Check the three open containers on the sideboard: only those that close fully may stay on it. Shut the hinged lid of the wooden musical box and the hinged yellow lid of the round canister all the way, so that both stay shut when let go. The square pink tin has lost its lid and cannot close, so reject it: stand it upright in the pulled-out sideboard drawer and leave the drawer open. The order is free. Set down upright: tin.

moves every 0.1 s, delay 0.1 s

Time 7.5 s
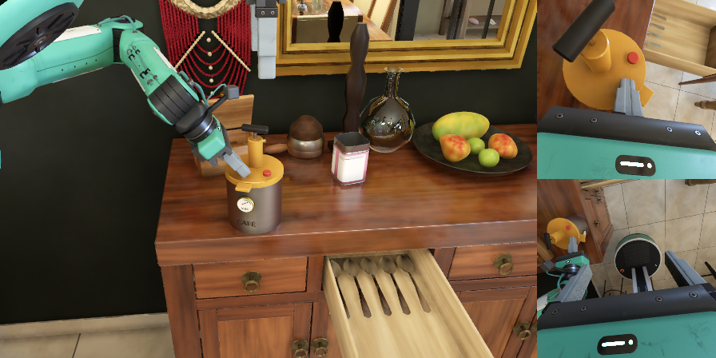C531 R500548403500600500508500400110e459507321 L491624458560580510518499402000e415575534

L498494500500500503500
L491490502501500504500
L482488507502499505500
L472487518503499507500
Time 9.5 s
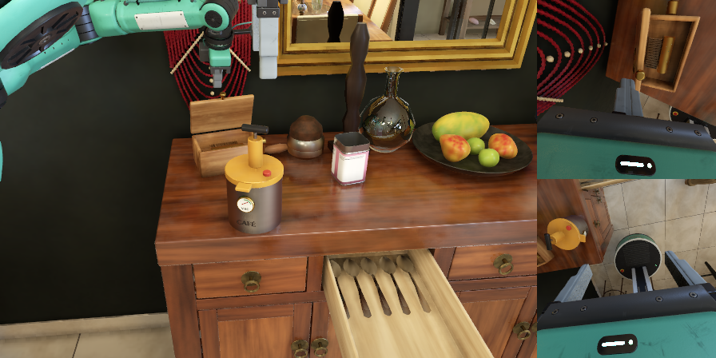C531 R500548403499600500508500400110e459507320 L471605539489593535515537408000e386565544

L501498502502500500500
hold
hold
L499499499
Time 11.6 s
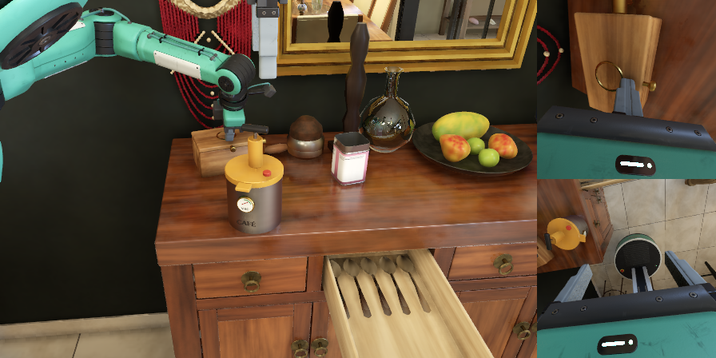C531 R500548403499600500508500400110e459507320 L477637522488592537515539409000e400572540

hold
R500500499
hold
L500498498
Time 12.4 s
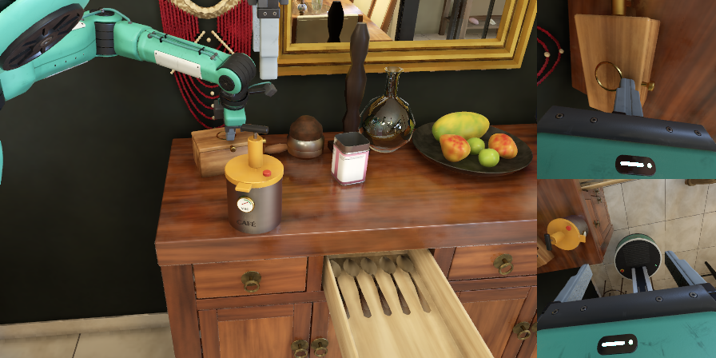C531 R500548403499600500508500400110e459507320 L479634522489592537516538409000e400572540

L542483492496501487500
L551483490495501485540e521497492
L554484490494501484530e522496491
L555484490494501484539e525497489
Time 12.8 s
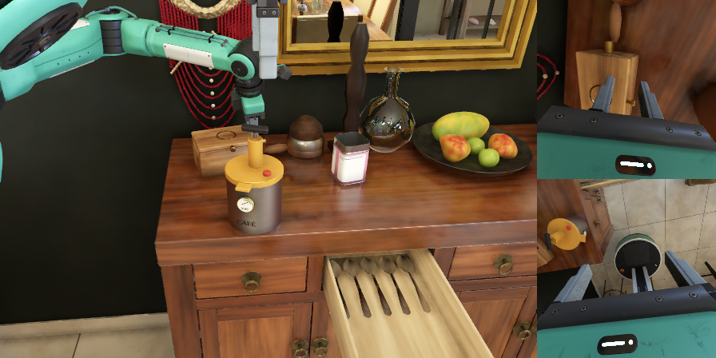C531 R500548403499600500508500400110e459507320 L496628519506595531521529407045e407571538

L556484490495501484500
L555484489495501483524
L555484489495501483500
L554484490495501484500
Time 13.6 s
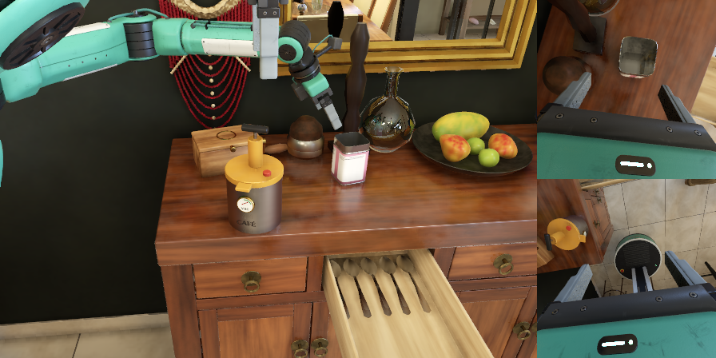C531 R500548403499600500508500400110e459507320 L543615511548587515526503403101e426571528

hold
hold
hold
Re502502504 Le503495498
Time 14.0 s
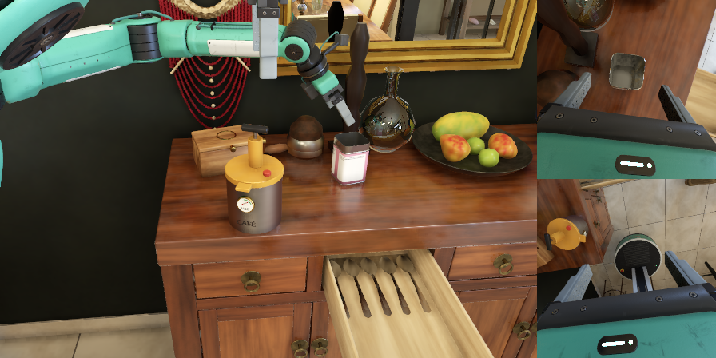C531 R500548403499600500508500400110e459507320 L548614510553584514526500403101e428572526

Le503486499
Re501501502 Le503480498
L499498499e503478497
Le503477496
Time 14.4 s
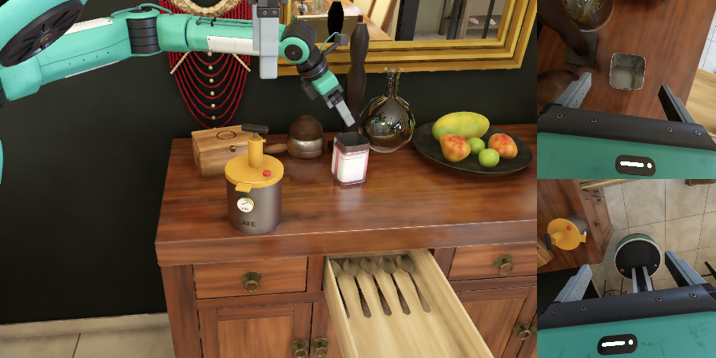C531 R500548403499600500508500400110e459507320 L548614510553584514526500403101e428566526

Le504478495
Le505479494
Le505479493
Le505478492
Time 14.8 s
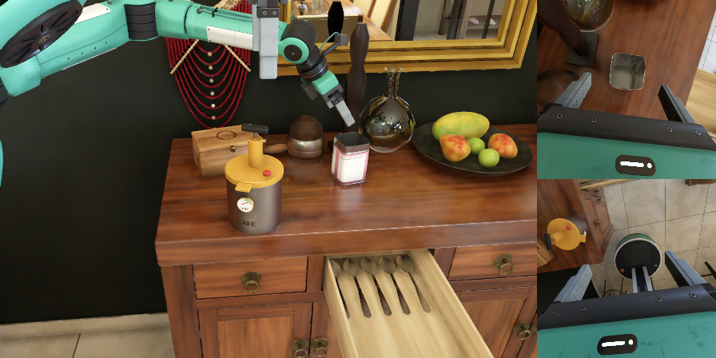C531 R500548403499600500508500400110e459507320 L548614510553584514526500403101e428556525

Le506479491
hold
L499498499
hold
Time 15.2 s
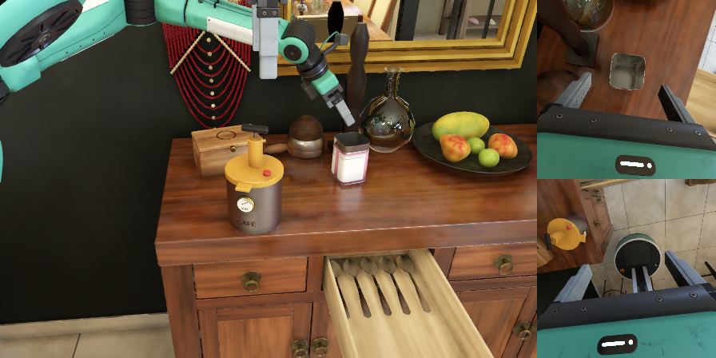C531 R500548403499600500508500400110e459507320 L548614510553584514526500403101e429548523

hold
hold
L499510497e505502496
L500523495500498500500
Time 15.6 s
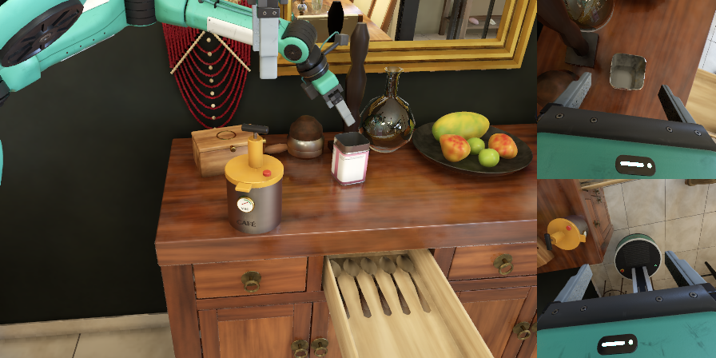C531 R500548403499600500508500400110e459507320 L548614510553584514526500403101e429548523

L504532497
L509536499501498500500
L515537502
L518534504500499499495e522522483
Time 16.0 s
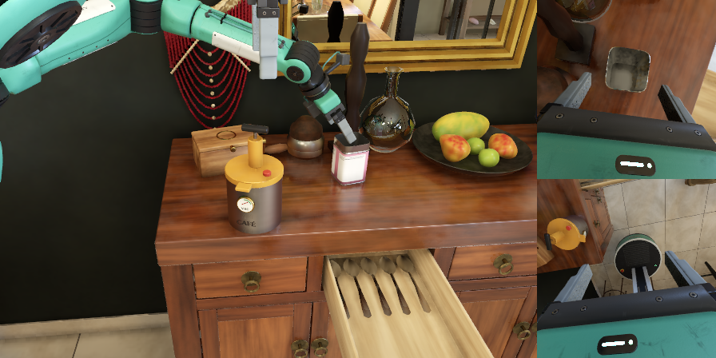C531 R500548403499600500508500400110e459507320 L550627510552584515528500404101e433553520

L516527504e520521484
L513521503500500500494e516519485
L510516503e514516486
L507512502
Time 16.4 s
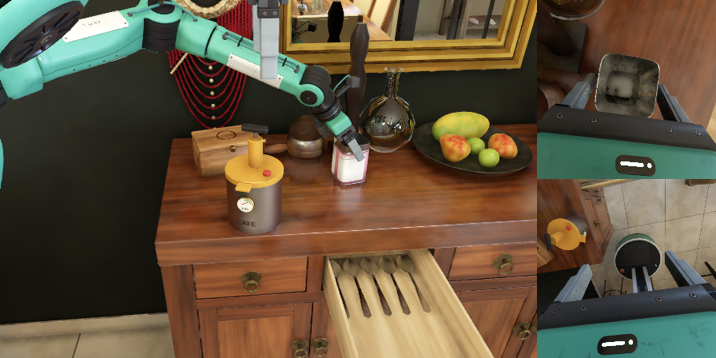C531 R500548403499600500508500400110e459507320 L558640512552584515529500404090e441561514

L503506500
L500501499
hold
L499498499500500500494
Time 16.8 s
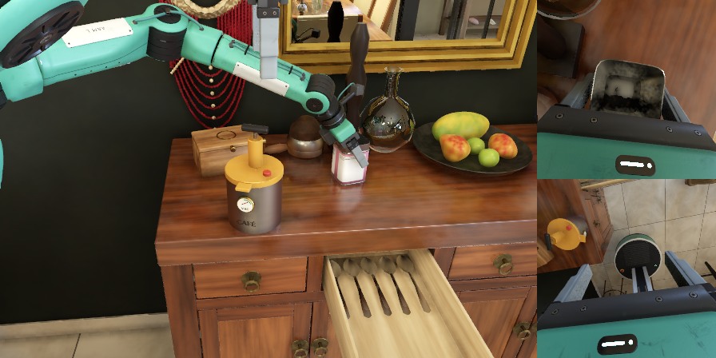C531 R500548403499600500508500400110e459507320 L560644512552584515529500404090e444564512

hold
L499498499501500500494
hold
L498498498500500499494
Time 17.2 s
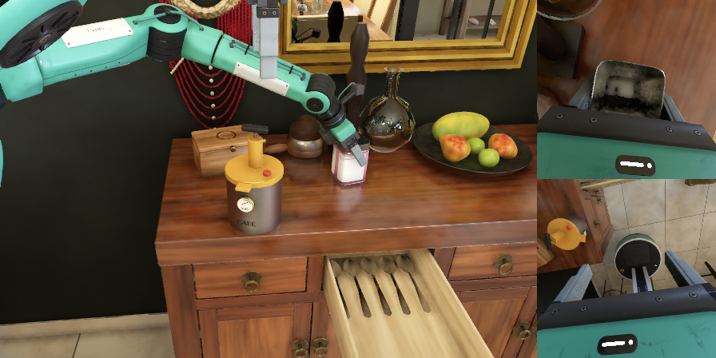C531 R500548403499600500508500400110e459507320 L560644513552584516529500404078e444564512

hold
L498498499500500500494
hold
L499496499
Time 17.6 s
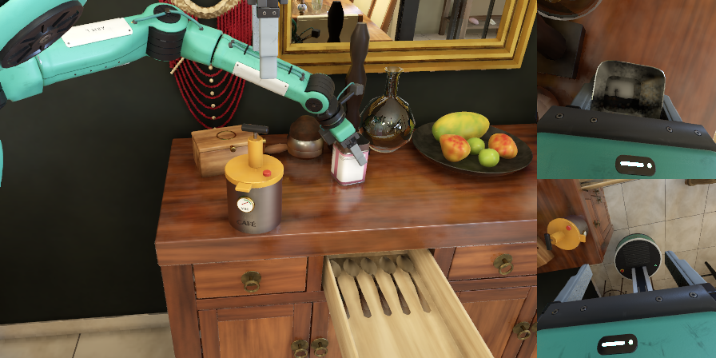C531 R500548403499600500508500400110e459507320 L560644512552584515529500404073e443564512

L496486498
L494474497
L492471497
L493474497
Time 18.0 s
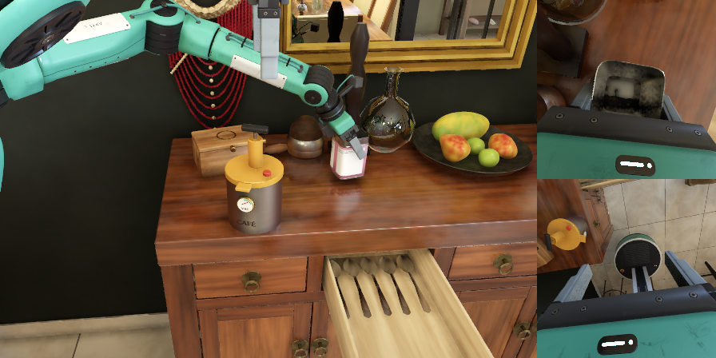C531 R500548403499600500508500400110e459507320 L559638512552584516529500404073e442561514

L495484498
hold
hold
hold
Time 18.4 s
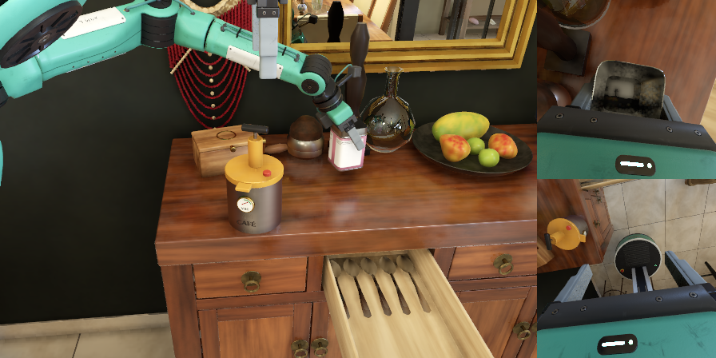C531 R500548403499600500508500400110e459507320 L557633512552584516529500404073e440558515

L499492488e506496494
L500487476e509491490
L503487462e513492485
L503492454e515494482
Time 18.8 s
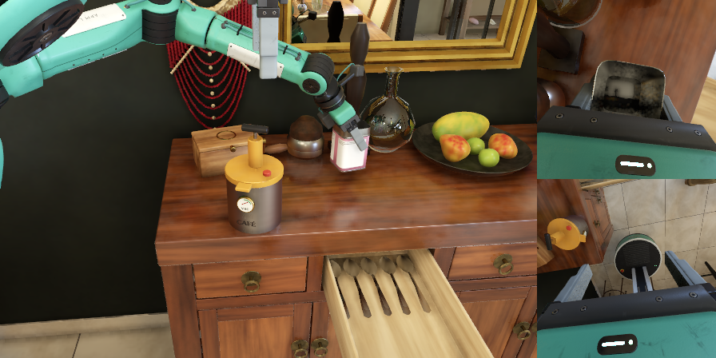C531 R500548403499600500508500400110e459507320 L558630505552584516529500404073e441555514

L504495447e517495479
L504498447e519496476
L504502447e520500474
L504504447e520504473
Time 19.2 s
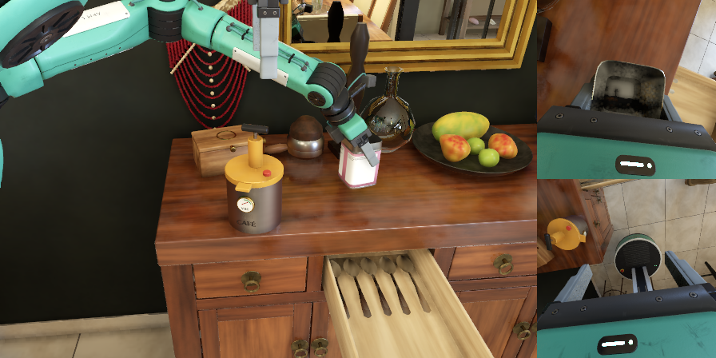C531 R500548403499600500508500400110e459507320 L560629483552584516529500404073e447552506

L504508447e519505471
L504509447e521507468
L504511449e520509467
L503514449e519510465
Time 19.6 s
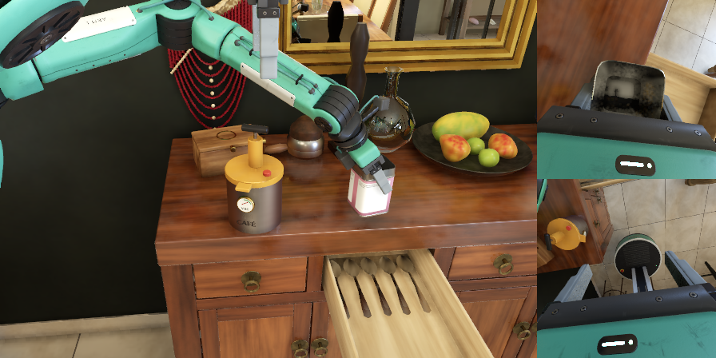C531 R500548403499600500508500400110e459507320 L562634461552584516529500404073e455553494

L503517451e518513464
L504519452e517518463
L503524454e515520462
L503527455500501499500
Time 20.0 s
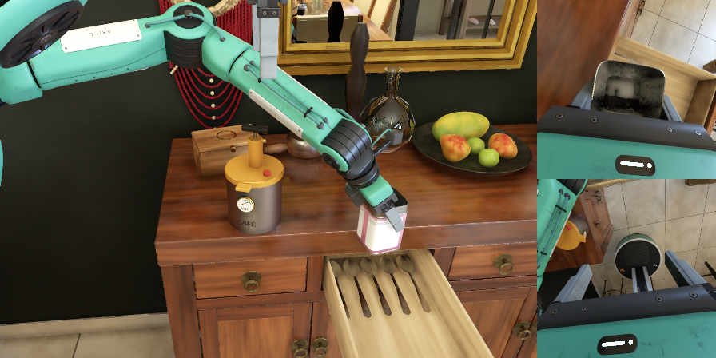C531 R500548403499600500508500400110e459507320 L564643439552584516529500404073e462558479

L503530458
L502533463
L501537467
L501540471e505537460
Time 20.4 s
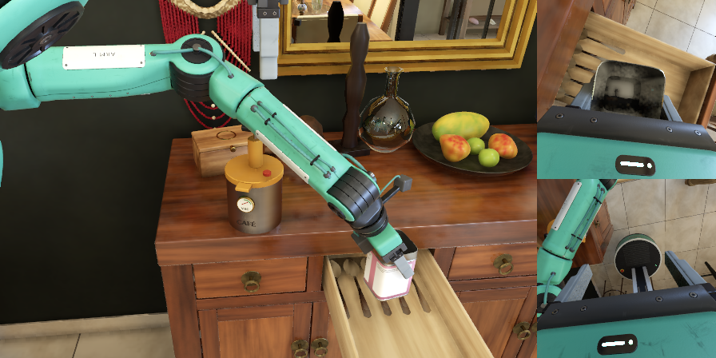C531 R500548403499600500508500400110e459507320 L566658422552584515528500404073e467569464

L501543477e500542464
L500543483e496549470
L498537490
L498527495
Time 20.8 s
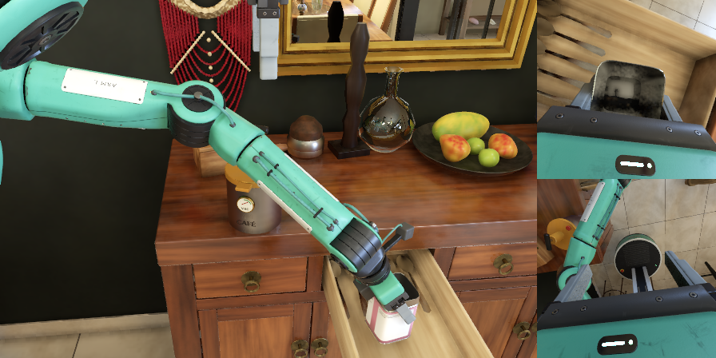C531 R500548403499600500508500400110e459507320 L567677413552584515528500404073e467586450

L499519498
L498514500
L498512501
L497511500
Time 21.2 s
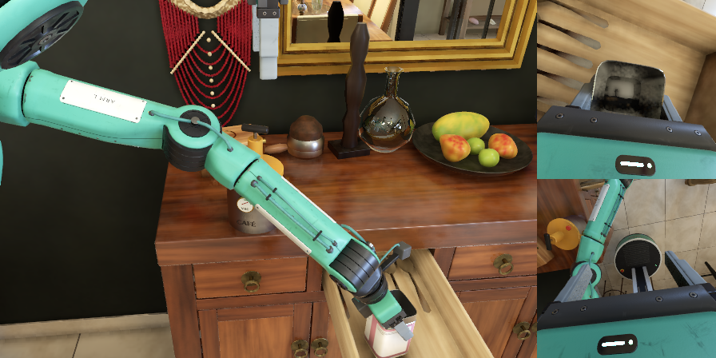C531 R500548403499600500508500400110e459507320 L567686412552584515528500404073e465595444

L498505500
hold
hold
hold
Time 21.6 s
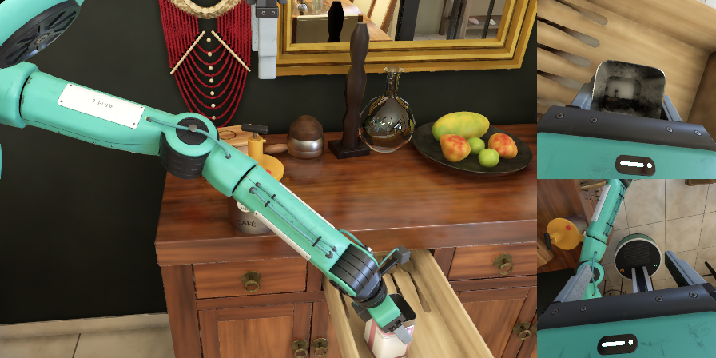C531 R500548403500600500508500400110e459507320 L567688412553584515528499404073e464598441

L497502501501500500523
hold
hold
hold
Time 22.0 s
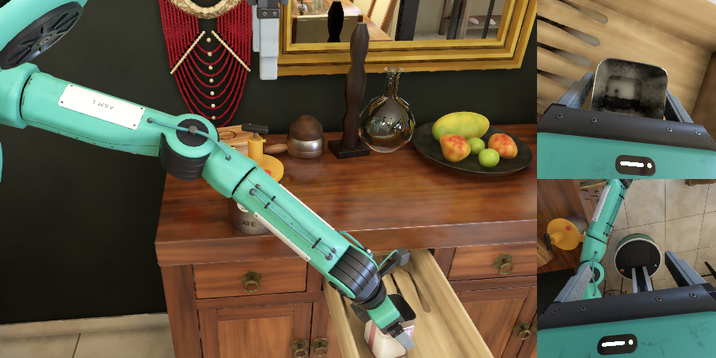C531 R500548403499600500508500400110e459507321 L567689412552584515528500404096e464599441

L498492500500500500513
L496482500
L495472500
L494464499e508471516
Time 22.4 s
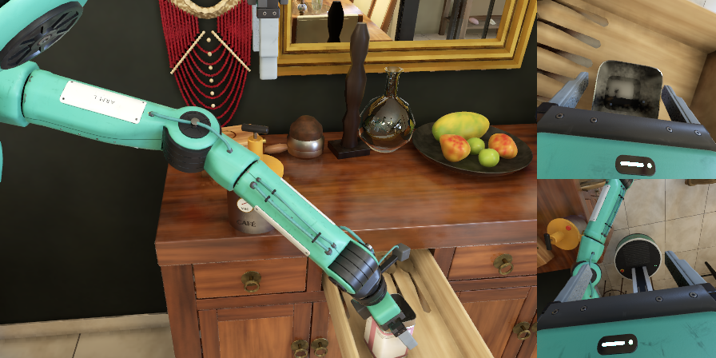C531 R500548403499600500508500400110e459507320 L567684412552584515528500404109e465596444

L494459499e507467515
L495455499e505467514
L495454499
L495456499
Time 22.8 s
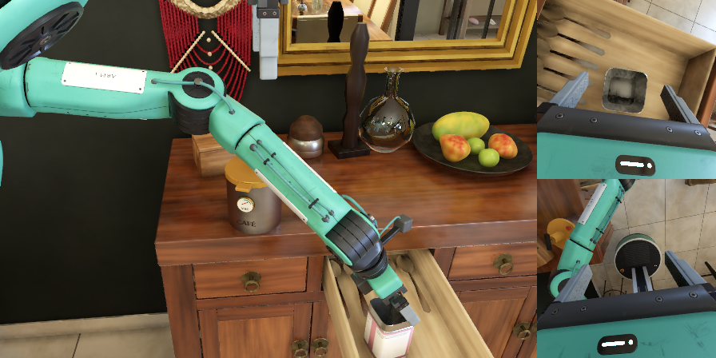C531 R500548403499600500508500400110e459507320 L565666411553584515528500404109e468581452

L496463499
L497473500
L498483499
hold
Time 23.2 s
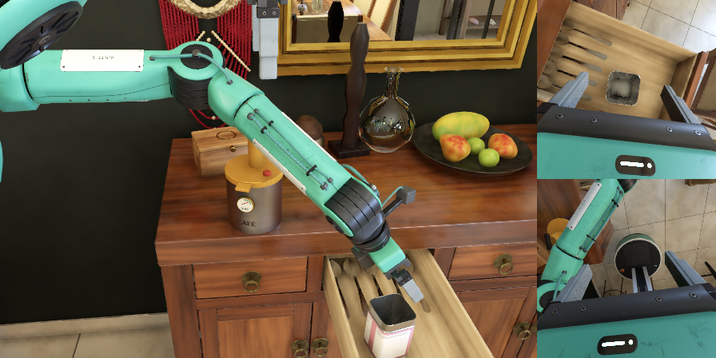C531 R500548403499600500508500400110e459507320 L564652411552584515528500404109e468569458

hold
L499499500
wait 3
L498499501
hold
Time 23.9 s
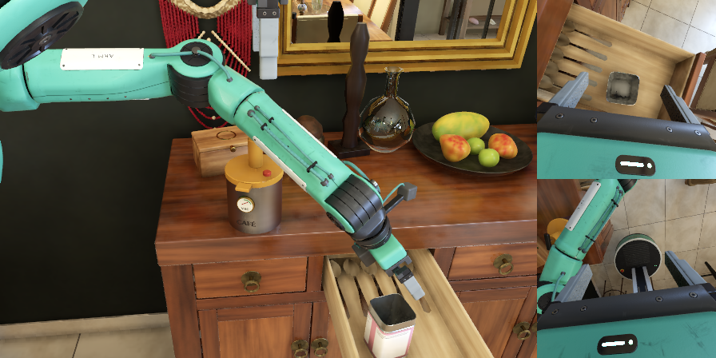C531 R500548403499600500508500400110e459507320 L564651411552584515528500404109e468569458

hold
hold
hold
hold
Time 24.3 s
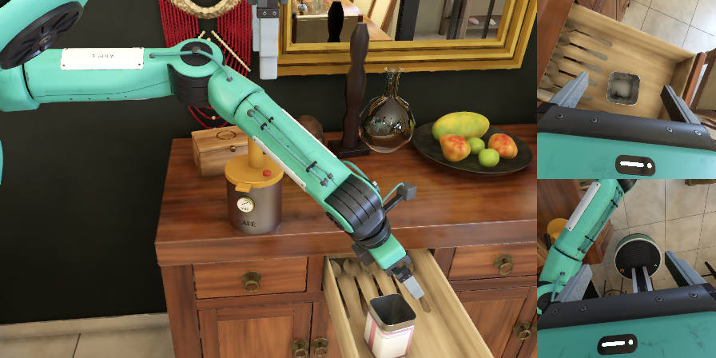C531 R500548403499600500508500400110e459507320 L564651411552584515528500404109e468569458

hold
hold
hold
hold
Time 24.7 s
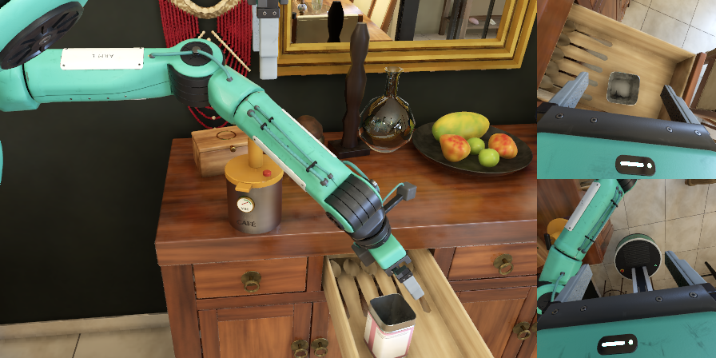C531 R500548403499600500508500400110e459507320 L564651411552584515528500404109e468569458

hold
hold
hold
hold
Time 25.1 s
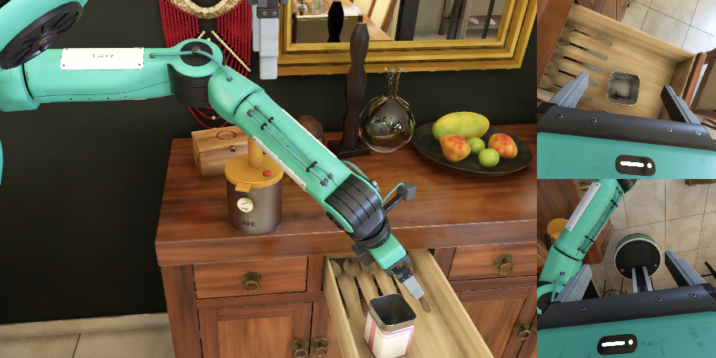C531 R500548403499600500508500400110e459507320 L564651411552584515528500404109e468569458

done
